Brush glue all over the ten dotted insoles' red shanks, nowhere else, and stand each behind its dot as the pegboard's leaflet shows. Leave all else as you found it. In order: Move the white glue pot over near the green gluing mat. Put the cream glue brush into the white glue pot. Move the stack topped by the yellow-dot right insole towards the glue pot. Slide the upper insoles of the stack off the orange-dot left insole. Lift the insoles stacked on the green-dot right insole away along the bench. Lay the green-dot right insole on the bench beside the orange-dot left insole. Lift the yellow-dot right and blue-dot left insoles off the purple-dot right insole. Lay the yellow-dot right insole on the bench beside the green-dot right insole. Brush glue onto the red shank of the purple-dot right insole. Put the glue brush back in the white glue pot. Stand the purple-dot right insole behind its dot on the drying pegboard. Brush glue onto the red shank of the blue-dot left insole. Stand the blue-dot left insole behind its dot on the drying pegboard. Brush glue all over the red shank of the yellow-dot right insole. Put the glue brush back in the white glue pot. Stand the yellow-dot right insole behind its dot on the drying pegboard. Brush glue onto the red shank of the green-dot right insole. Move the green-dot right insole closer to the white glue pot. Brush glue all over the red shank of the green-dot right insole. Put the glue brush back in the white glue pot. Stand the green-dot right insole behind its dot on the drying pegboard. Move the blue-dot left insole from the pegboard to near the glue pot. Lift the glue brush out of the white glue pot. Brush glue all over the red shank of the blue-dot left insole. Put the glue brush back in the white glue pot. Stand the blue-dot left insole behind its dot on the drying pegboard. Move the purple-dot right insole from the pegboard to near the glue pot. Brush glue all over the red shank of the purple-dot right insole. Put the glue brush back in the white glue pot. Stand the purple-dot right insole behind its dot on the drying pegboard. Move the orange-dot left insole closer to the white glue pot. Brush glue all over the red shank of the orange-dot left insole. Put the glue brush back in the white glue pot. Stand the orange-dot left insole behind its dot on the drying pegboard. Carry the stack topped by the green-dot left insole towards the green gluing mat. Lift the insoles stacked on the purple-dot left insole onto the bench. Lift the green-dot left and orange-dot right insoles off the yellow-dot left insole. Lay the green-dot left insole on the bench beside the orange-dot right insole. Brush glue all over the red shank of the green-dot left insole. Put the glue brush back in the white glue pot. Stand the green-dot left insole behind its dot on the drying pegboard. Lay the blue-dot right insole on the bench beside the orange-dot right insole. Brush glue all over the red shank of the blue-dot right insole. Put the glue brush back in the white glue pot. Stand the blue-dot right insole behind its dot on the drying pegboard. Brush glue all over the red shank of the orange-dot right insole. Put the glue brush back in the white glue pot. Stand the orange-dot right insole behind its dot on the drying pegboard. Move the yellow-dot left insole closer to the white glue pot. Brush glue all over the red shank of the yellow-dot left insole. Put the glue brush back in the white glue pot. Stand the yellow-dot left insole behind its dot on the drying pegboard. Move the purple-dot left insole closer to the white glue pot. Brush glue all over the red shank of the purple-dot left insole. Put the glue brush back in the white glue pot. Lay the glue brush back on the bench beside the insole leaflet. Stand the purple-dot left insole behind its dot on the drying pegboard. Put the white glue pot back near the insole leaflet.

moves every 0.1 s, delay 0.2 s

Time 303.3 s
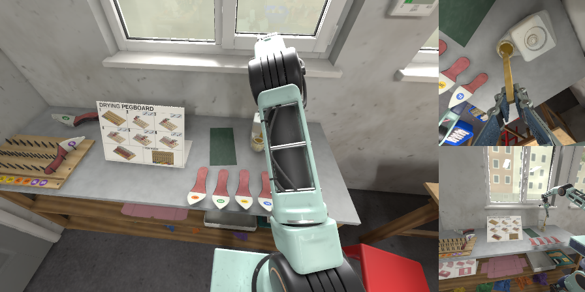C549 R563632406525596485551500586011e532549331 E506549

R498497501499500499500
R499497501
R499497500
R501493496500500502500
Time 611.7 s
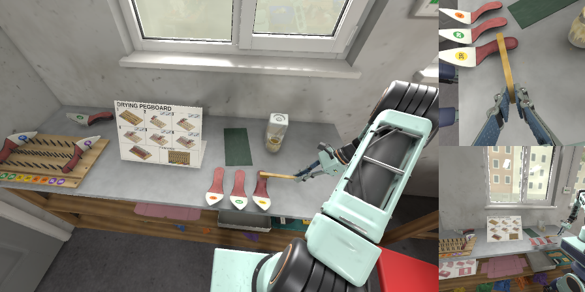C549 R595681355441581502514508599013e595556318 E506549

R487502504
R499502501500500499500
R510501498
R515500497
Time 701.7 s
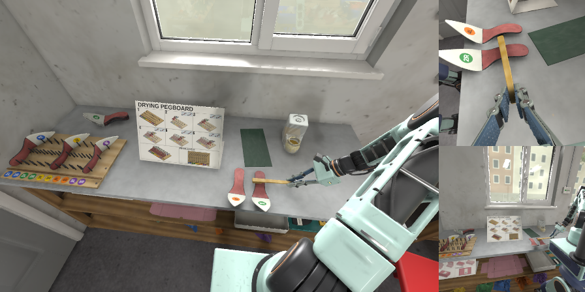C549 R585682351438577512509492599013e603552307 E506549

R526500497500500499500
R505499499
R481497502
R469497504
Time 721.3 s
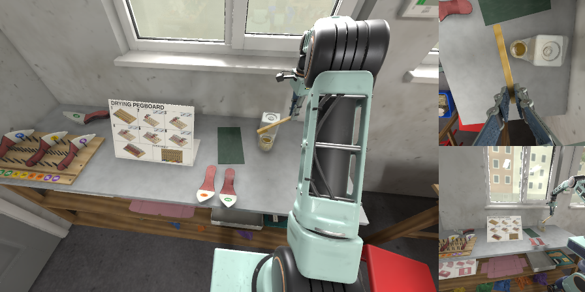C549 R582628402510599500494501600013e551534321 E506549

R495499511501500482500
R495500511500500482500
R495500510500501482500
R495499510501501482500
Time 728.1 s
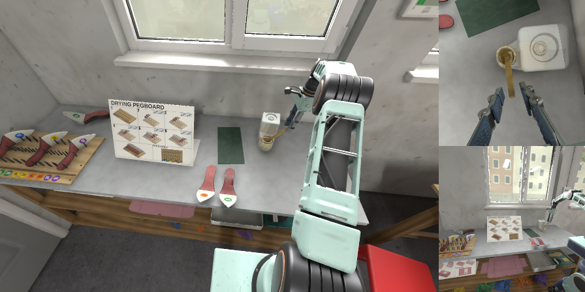C549 R588654413484599500505501600036e570560333 E506549

hold
hold
R500500499500500500474
hold
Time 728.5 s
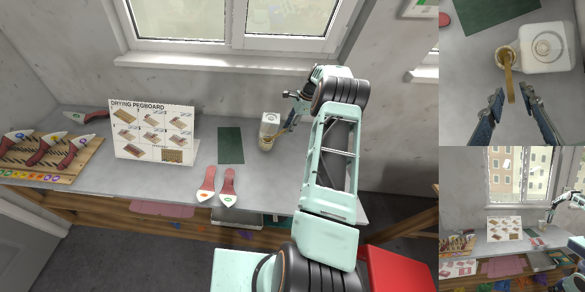C549 R587658413484599500505501600036e570562334 E506549

hold
hold
hold
hold
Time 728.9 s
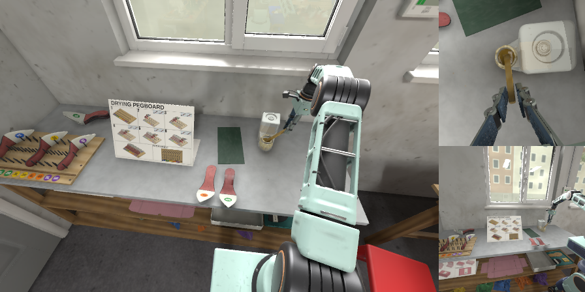C549 R587658412484599500505501600013e570561334 E506549

R500500500500500500496
R500500500500500500504
hold
hold
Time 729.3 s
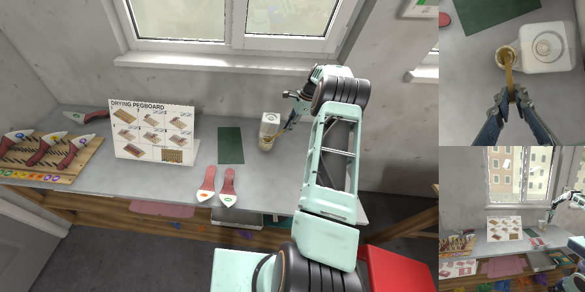C549 R587658412484599500505501600013e570561334 E506549

hold
hold
R497495501500500496500
R493490501500500492500
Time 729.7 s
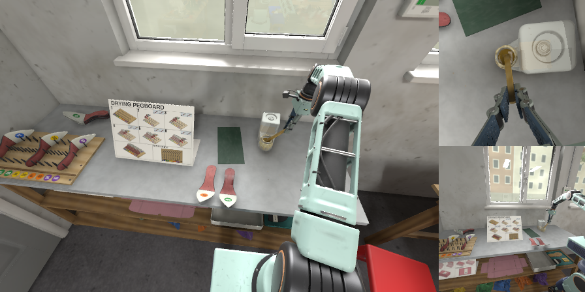C549 R587658412484599500505501600013e570561334 E506549

R489487501500500490500
R489487500499500489500
R489486500499499489500
R489485500499499489500
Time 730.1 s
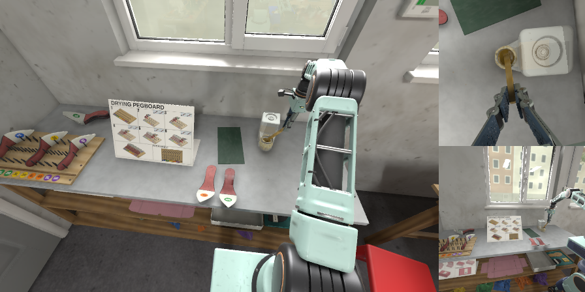C549 R585654413494600501505500600013e563556333 E506549

R491483500499500489500
R492481500499500490500
R494476501499500491500
R495475500499500492500
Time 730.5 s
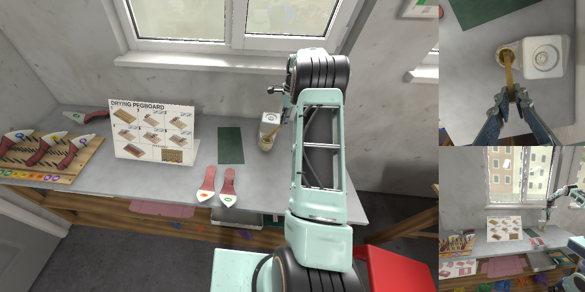C549 R580648413511599499505500600013e552550332 E506549

R497481500500500494500
R498489500500500496500
R499494500
R498496500500500499500
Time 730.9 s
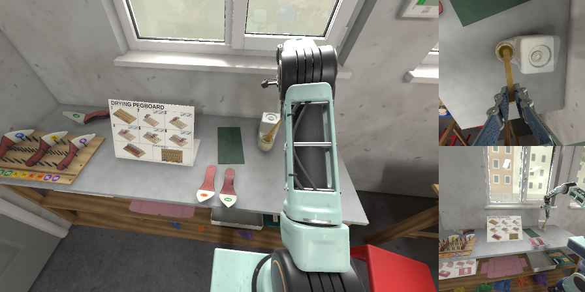C549 R578638413523597499504500600013e545546330 E506549

R499497500500500499500
R499497500
R499498500
R498497500500500499500
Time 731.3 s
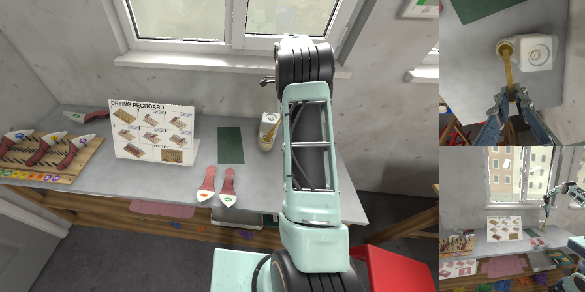C549 R578636413525597499504500600013e543545330 E506549

R498497500
R498497500499500499500
R499498501
R499498501500500499500
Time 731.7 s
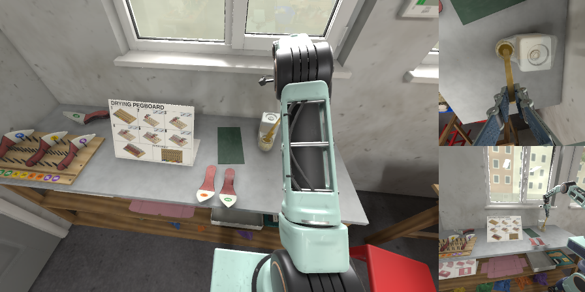C549 R577635413526596499504500600013e543545330 E506549

R499497500
R498496500500500499500
R499497500500500499500
R499498500
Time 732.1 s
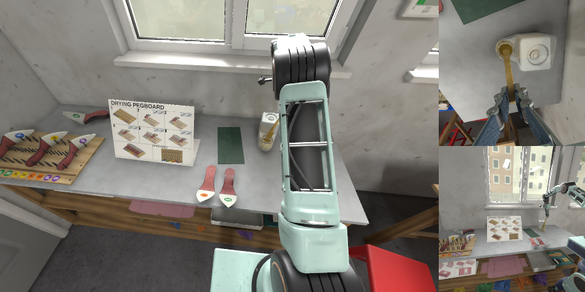C549 R576634413527596499504500600013e542545330 E506549

R499497500500500499500
R499497500
R499497500500500499500
R499497500
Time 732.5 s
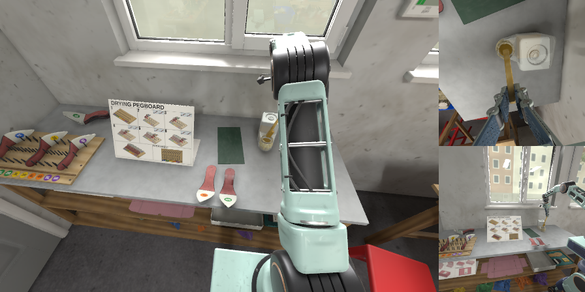C549 R576632413529596499504500600013e541545329 E506549

R498497500500500499500
R498497500
R498497500500500499500
R499497500
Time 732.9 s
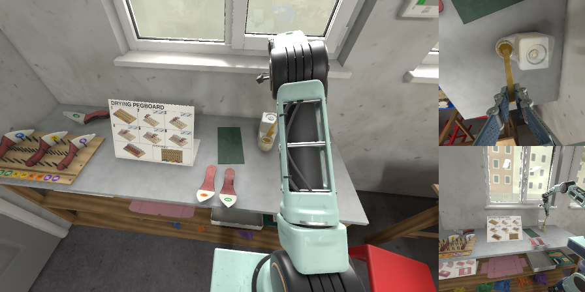C549 R575631413530595499504500600013e540544329 E506549

R499495500500500499500
R500494498500500500500
R503496490500500506500
R507500480501501512500
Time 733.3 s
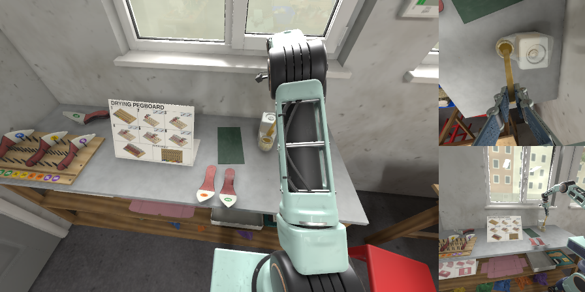C549 R575629413531595499504500600013e539544329 E506549

R511506473502501516500
R511513470502500518500
R511518469502500519500
R510519470501501519500
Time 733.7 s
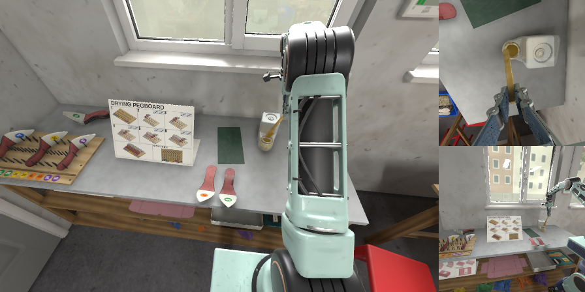C549 R577629406517599500505499600013e546536323 E506549

R511521470501501519500
R511522470502500519500
R511524469502500519500e542504488
R512525468501500519500
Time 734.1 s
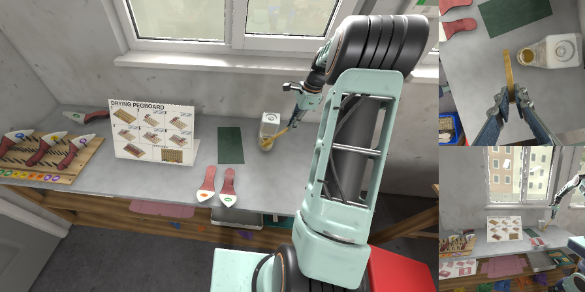C549 R582638392488599502507498600013e561531316 E506549

R512526469501500519500
R511528470501501519500
R511530469501501519500
R511530469501500519500
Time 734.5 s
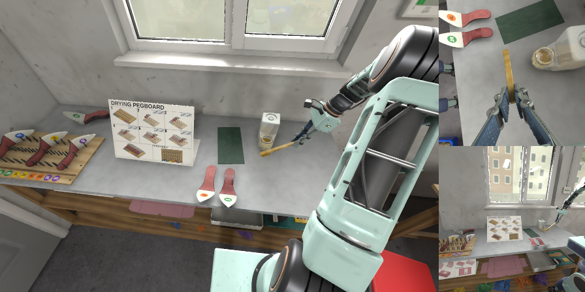C549 R587647380464593504507498600013e578535312 E506549

R512531469502500518500
R512533469502500518500
R511535469501501518500
R510536470501501518500
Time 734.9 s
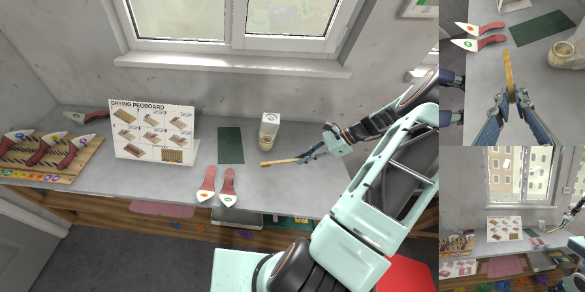C549 R592662365436577506508499600013e597548309 E506549

R508529478501500514500
R506520485500500509500
R502510492
hold
